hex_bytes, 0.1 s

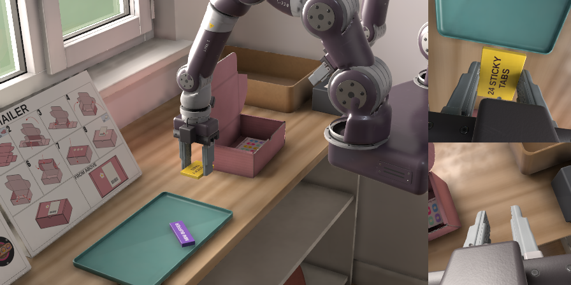R 275 706 1863, -50 74 44, 66 -1 75, 30. L -56 777 1482, -1 100 -1, -85 0 52, 49. Base. Camera 877, -1 44 90, 100 2 0

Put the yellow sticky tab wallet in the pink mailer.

800800800800800800AED6B17A97C17F07F67DA848800800800
